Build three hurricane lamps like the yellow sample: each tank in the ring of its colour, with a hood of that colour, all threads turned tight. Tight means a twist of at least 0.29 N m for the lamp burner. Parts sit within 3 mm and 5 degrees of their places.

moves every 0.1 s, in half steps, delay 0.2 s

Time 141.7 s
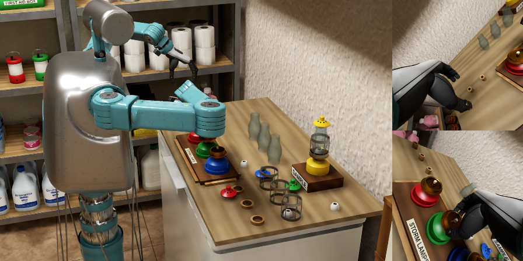C525 R504708682501600501579499561044t514514624i521573626m504572624e506654596 L479682757500600500402500481068t515495625i521412626m504412625e398641798

R497518496498604502500e494464605
R496518499498578502500e491460579
R496516499498540502500e494482540
hold
hold
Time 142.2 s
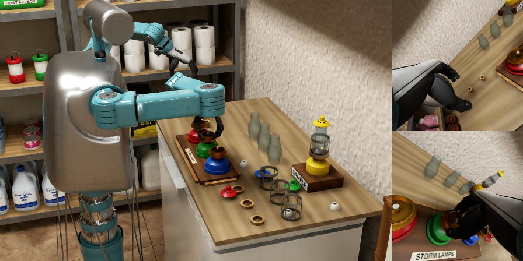C525 R505708682502600500597498476043t513515624i522573626m504573624e506647622 L479682757500600500402500481068t515495625i521412626m504412625e398641798

hold
R498506500t503524495i499482495m500492498e498494502
R498498500t501507499i500495499m500498499e498482500
R498494500t500499500i500501500m500501500e498478500
R498494500500492502500t500499500i500502500e499476494
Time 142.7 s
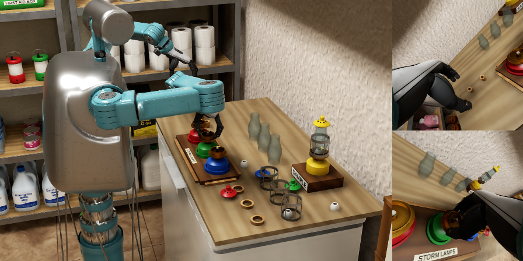C525 R505708681501600500596499473044t514514624i522573626m504573625e506646622 L479682757500600500402500481068t515495625i521412626m504412625e397641798

R500494502500458502500t500499500i500502500m500502500e502478469
R500496502500422500500t500498500i500502500m500502500
R498500498500402500500t500495500i500508500m500507500
R498502498500396502500t500494500i499510500m500509501
R498500500502394502500t501497500
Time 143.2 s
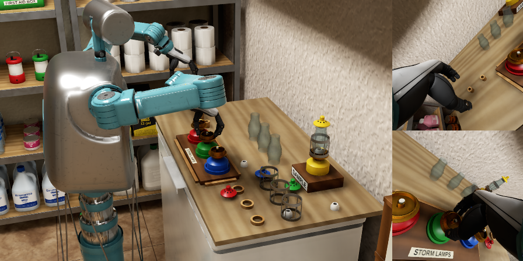C525 R504707682500600499600500502049t514511624i522575626m504575625e506641616 L479682757500600500402500481068t515495625i521412626m504412625e397641798

R498500500502396500500t501501500i499503499
R498500498502400500500m500501500e485492425
R500500498500404502500
R500500498500412502500
R502500500502422502500
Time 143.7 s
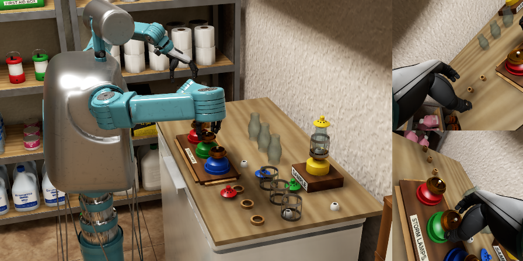C525 R503707682500600499559501581061t515508624i521584625m504584626e505641592 L479682757500600500402500481068t515495625i521412626m504412625e397641798

R502500500502428500500
R502498502502428500500e506538499
R500500500500426500500e509568506
R500502498500422500500
R500500498500412500500
